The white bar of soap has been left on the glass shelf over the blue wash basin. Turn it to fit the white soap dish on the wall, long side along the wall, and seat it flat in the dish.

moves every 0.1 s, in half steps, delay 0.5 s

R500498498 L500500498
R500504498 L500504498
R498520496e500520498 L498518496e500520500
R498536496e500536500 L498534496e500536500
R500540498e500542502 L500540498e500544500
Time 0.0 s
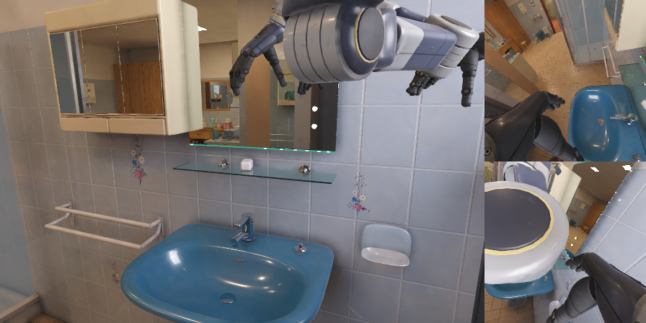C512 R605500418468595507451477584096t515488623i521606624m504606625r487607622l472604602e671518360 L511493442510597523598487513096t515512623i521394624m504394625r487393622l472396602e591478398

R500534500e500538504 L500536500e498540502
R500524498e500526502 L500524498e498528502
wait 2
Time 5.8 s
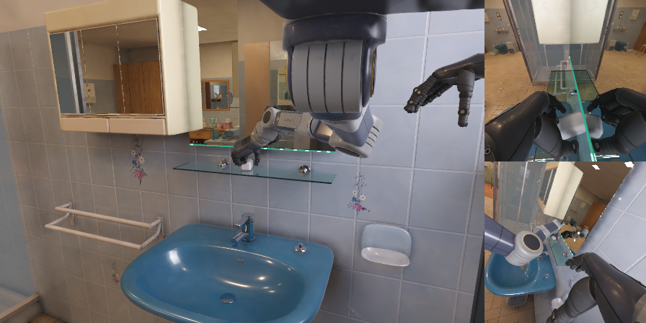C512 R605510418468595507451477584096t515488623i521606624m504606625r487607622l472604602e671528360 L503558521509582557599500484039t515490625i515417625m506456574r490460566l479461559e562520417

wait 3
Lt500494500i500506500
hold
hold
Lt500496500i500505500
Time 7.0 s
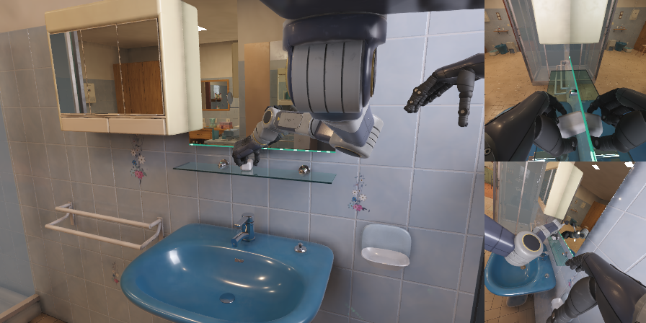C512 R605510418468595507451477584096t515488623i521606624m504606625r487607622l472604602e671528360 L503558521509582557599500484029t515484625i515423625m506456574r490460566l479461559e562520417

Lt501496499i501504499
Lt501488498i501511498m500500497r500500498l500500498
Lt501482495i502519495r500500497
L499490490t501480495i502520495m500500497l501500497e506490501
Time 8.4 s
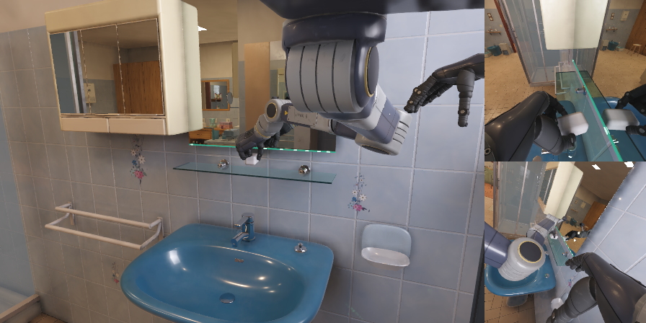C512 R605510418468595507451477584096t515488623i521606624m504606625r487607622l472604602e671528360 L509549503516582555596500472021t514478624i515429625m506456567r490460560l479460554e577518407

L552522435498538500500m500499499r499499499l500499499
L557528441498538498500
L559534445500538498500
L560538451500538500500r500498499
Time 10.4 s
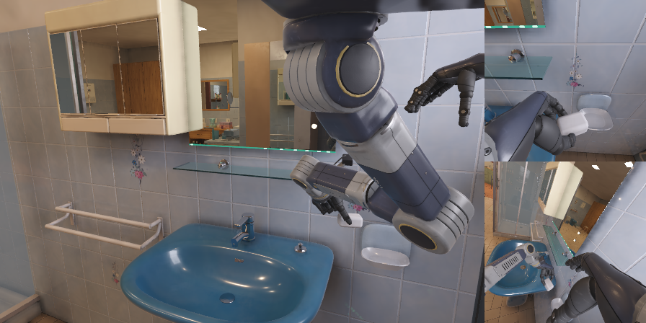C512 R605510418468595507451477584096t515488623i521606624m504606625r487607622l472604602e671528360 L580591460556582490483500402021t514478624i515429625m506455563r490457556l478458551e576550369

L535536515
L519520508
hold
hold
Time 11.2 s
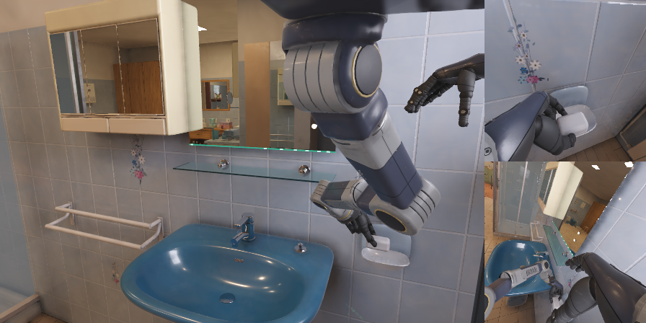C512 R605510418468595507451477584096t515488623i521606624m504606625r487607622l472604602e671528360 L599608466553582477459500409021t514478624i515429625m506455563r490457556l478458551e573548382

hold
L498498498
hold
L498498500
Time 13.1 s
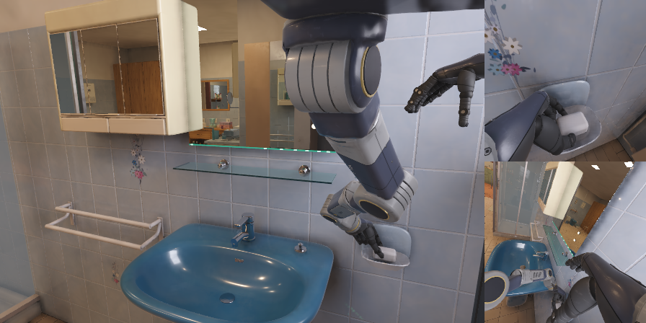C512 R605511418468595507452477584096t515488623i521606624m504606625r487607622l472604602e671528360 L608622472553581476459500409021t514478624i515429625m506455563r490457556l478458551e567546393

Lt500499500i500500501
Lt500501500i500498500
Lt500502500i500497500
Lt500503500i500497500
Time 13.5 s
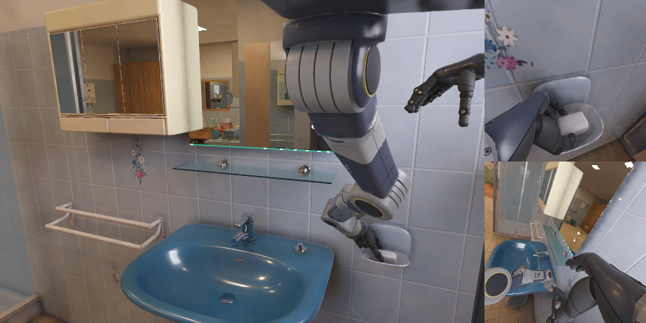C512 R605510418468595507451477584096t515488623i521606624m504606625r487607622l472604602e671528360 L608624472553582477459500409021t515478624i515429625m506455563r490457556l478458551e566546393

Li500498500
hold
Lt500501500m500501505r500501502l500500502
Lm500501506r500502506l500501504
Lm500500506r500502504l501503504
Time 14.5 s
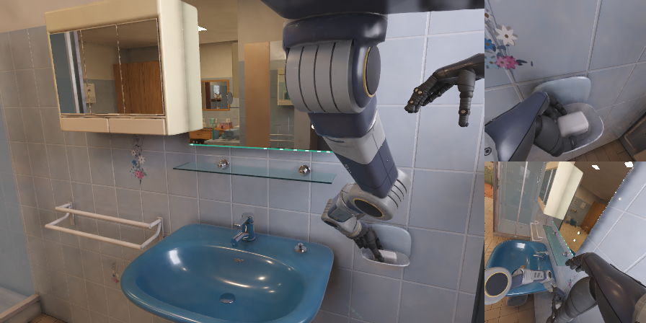C512 R605510418468595507451477584096t515488623i521606624m504606625r487607622l472604602e671528360 L608624472553582477459500409027t514482624i515424626m506456568r490458559l478459554e566546394

L457434446l501500501
L450442434
L450454430
L456468438498502498500e496518452
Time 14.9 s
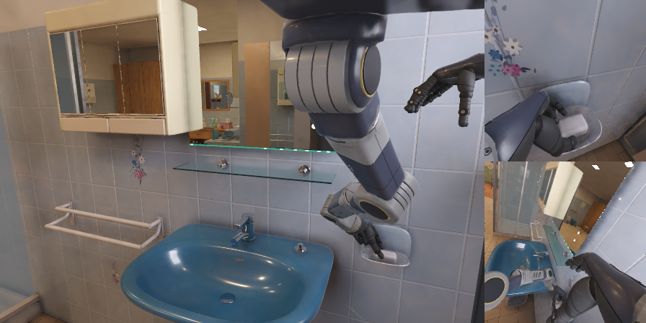C512 R605510418468595507451477584096t515488623i521606624m504606625r487607622l472604602e671528360 L607617471553582477460500409028t514482624i515424626m506456573r490460565l478460558e571546387

L468480453
L481490472
L491498489
hold
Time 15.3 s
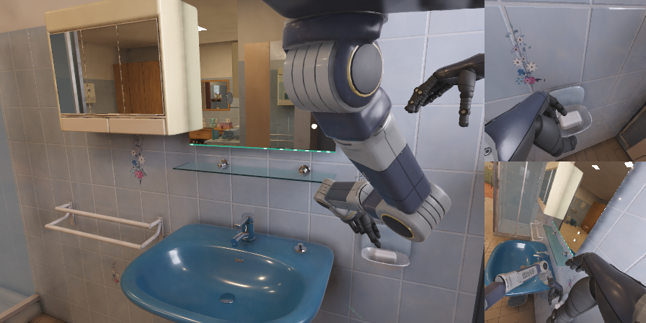C512 R605510418468595507451477584096t515488623i521606624m504606625r487607622l472604602e671528360 L597603459553582478460501408028t514482624i515424626m506456574r490460566l479461559e573551371

hold
hold
hold
hold
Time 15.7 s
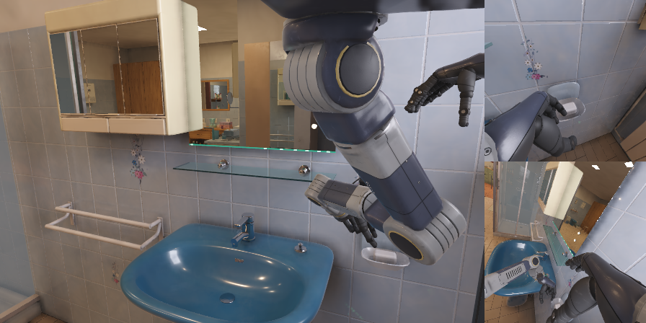C512 R605510418468595507451477584096t515488623i521606624m504606625r487607622l472604602e671528360 L591599450553582477459501409028t514482624i515424626m506456574r490460566l479461559e573553366

hold
hold
hold
hold
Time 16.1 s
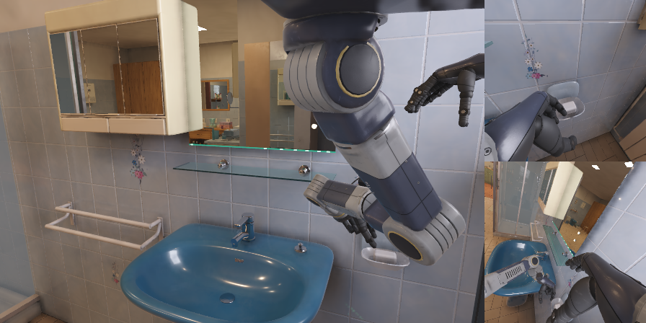C512 R605510418468595507451477584096t515488623i521606624m504606625r487607622l472604602e671528360 L591600451553581476459500409028t514482624i515424626m506456574r490460566l479461559e573553366

hold
hold
hold
hold
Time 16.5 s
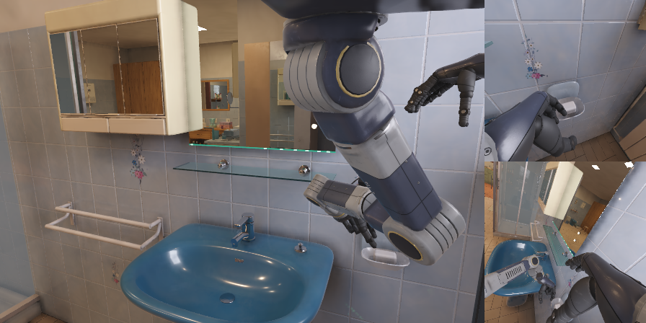C512 R605510418468595507451477584096t515488623i521606624m504606625r487607622l472604602e671528360 L591600451553581476459500409028t514482624i515424626m506456574r490460566l479461559e573553366

hold
hold
hold
hold
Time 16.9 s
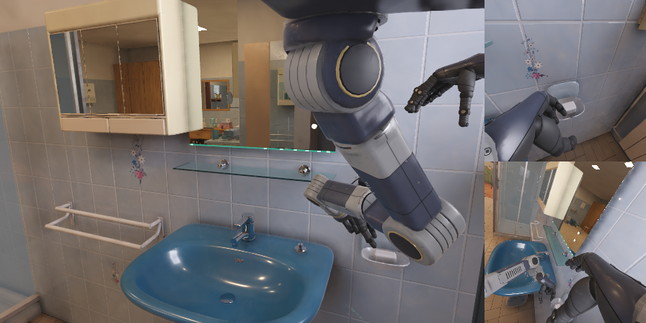C512 R605510418468595507451477584096t515488623i521606624m504606625r487607622l472604602e671528360 L591600451553581476459500409028t514482624i515424626m506456574r490460566l479461559e573553366

done
